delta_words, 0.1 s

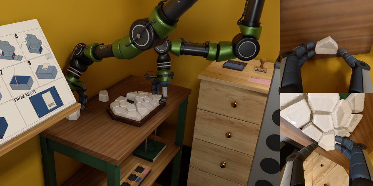R 109 591 1256, -10 97 22, -32 -24 92, 40, tips 0 -29 145, 12 28 147, -12 28 146. L -257 603 1131, 0 100 0, -68 0 -73, 61, tips 0 40 145, 12 -39 147, -12 -38 147. Base. Camera 641, 2 42 91, 100 -4 0

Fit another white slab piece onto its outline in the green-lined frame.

R down 3 close 15t500510498i500492498m500493498 L right 0 tipaway 0 open 1t500500500i500500500m500500500 B500500500
